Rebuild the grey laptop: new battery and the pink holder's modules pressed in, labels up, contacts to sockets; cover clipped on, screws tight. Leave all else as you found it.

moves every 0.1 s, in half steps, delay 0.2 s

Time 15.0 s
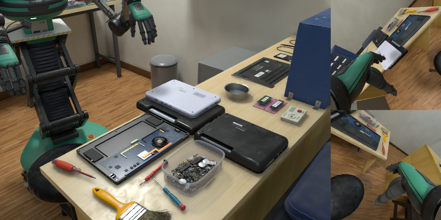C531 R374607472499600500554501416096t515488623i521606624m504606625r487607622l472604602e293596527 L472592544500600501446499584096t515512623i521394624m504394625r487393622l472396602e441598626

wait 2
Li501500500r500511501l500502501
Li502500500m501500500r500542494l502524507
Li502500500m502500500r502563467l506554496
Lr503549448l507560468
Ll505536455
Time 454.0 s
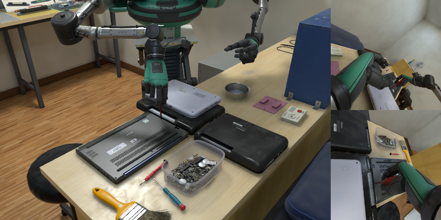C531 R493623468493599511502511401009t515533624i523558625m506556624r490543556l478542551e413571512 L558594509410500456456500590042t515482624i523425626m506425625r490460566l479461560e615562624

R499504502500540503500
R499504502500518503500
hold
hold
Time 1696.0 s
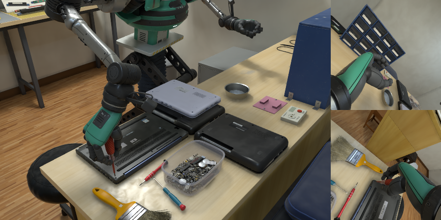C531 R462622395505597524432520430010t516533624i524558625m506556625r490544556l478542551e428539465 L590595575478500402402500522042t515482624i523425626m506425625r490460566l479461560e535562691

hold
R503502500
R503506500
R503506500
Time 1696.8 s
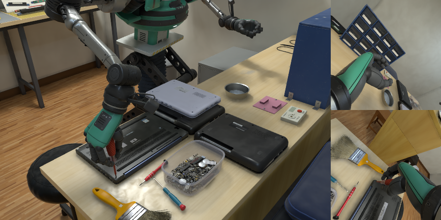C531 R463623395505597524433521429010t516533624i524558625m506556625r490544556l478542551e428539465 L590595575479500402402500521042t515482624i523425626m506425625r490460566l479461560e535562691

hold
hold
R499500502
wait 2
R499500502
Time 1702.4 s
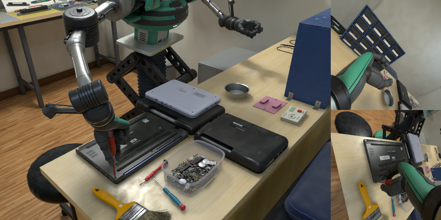C531 R463624396510597478508521597010t515532624i523558625m506556624r490544556l478542551e439556459 L590595575479500402402500521042t515482624i523425626m506425625r490460566l479461560e535562691

R502506501502520501500
R502506501502522501500
R502506501501526498500
R500504500501528498500
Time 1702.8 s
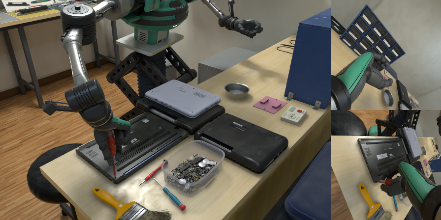C531 R463624396507597477521521596010t515532624i523558625m506556624r490544556l478542550e438555460 L590594575478500402402500522042t515482624i523425626m506425625r490460566l479461560e535562691

R502504501500530500500
R503506500502532501500
R503506500503534500500
R502506501501536498500
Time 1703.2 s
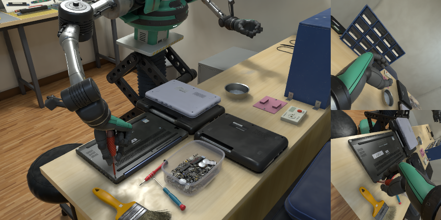C531 R463624396503597476539521590010t515532624i523558625m506556624r490544556l478542551e435551461 L590595575479500402402500521042t515482624i523425626m506425625r490460566l479461560e535562691

R502506501500536500500
R502506501502536501500
R503506500503538500500
R502506501501538498500
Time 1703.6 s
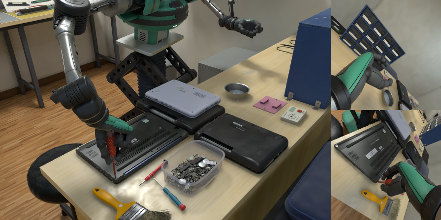C531 R463624396496597476560522577010t515532624i523558625m506556624r490544556l478542550e433546462 L590594575478500402402500522042t515482624i523425626m506425625r490460566l479461560e535562691

R500506500501536498500
R500506500503534500500
R503506500502530501500
R502506501500528500500
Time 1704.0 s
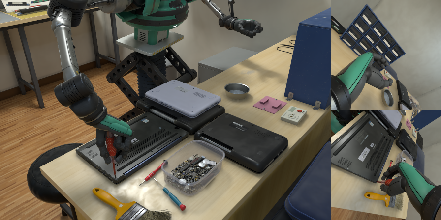C531 R463624396490597478579521558010t515532624i523558625m506556624r490544556l478542550e431541463 L590594575479500402402500521042t515482624i523425626m506425625r490460566l479461560e535562691

R502506501500526500500
R500506500501524498500
R500506500503524500500
R502506501503518500500t502518494i499493498
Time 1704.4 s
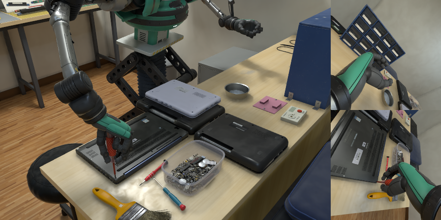C531 R463624396485597480589522540010t515532624i523558625m506556624r490544556l478542550e430537465 L590594575478500402402500522042t515482624i523425626m506425625r490460566l479461560e535562691

hold
R499506502500502500500
hold
hold
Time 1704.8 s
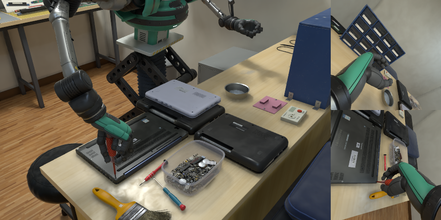C531 R463624396483597482593521529010t515532624i524558625m506556624r490544556l478542550e430535465 L590594575479500402402500521042t515482624i523425626m506425625r490460566l479461560e535562691

R500502500
R500500500
R501500498
hold
R501500498
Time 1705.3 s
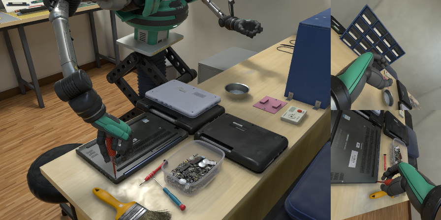C531 R463624396483597482593521529010t515532624i524558625m506556625r490544556l478542551e430535465 L590594575479500402402500521042t515482624i523425626m506425625r490460566l479461560e535562691

R501502498
hold
hold
R500500500
R500498500
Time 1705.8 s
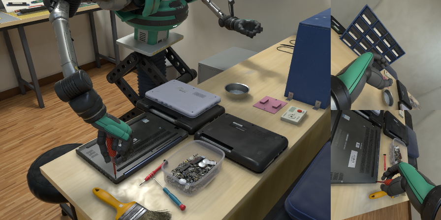C531 R463624396483597482593521529010t515532624i524558625m506556625r490544556l478542551e430535465 L590594575479500402402500521042t515482624i523425626m506425625r490460566l479461560e535562691

R500498497
R501498496
R501500496
R501502498
R500502500
hold
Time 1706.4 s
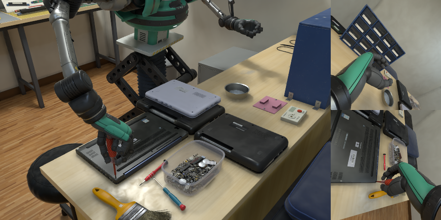C531 R464624395483597482593521529010t515532624i524558625m506556625r490544556l478542551e430536465 L590594575479500402402500521042t515482624i523425626m506425625r490460566l479461560e535562691

hold
hold
R499500502
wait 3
R500502500500508500500i498492497
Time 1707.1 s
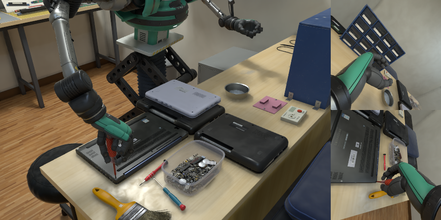C531 R464624395483597482593521529010t515532624i524558625m506556625r490544556l478542551e430536465 L590594575479500402402500521042t515482624i523425626m506425625r490460566l479461560e535562691

R500504500500524500500
R498504499500540500500
R500504497503554500500
R500504497503570500500
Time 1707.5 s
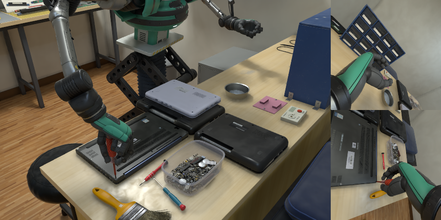C531 R463624395481597484596521518010t515532624i524558625m506556625r490544556l478542551e429534465 L590594575479500402402500521042t515482624i523425626m506425625r490460566l479461560e535562691

R500506497502582501500
R500506497500588500500
R500506497500588500500
R497506497500580500500
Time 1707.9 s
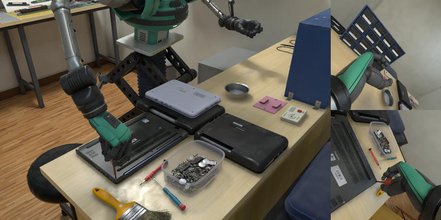C531 R463624395476597496592522468010t515532624i524558625m506556625r490544556l478542551e430526467 L590594575479500402402500521042t515482624i523425626m506425625r490460566l479461560e535562691

R498506499500566500500
R500506500500546500500
hold
R500506500503506500500
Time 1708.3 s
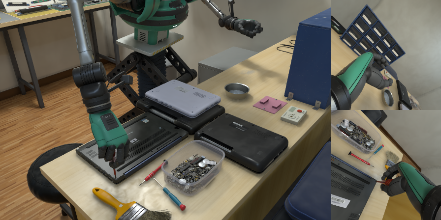C531 R463624394477597508563521425010t515532624i524558625m506556625r490544556l478542551e440516467 L590595575479500402402500521042t515482624i523425626m506425625r490460566l479461560e535562691

hold
R499506502500500500500
R500506503
hold
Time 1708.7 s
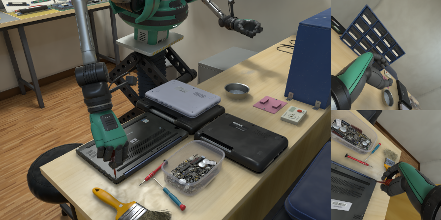C531 R463624394478597510559521422010t515532624i524558625m506556624r490544556l478542551e443514466 L590594575479500402402500521042t515482624i523425626m506425625r490460566l479461560e535562691

hold
R500494500
R500484500501492498500
R502484501500454500500
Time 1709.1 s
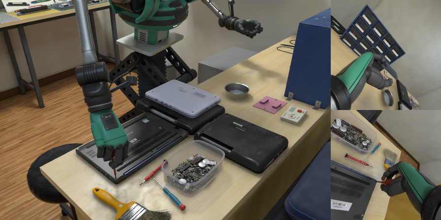C531 R463624394478597509559521422010t515532624i524558625m506556625r490544556l478542551e443514466 L590595575479500402402500521042t515482624i523425626m506425625r490460566l479461560e535562691

R502492504500414500500
R501498506500392500500
R499500504498388499500
R500500503498388499500
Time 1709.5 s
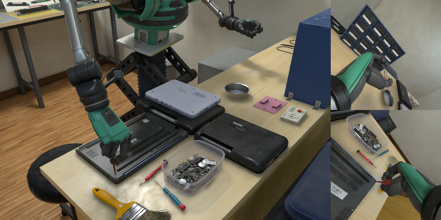C531 R463621395476597500585521452010t515532624i524558625m506556625r490544556l478542551e434518468 L590594575478500402402500522042t515482624i523425626m506425625r490460566l479461560e535562691

R500498503500388500500
R497498503500388500500
R495500503500388500500
R493500502500388500500
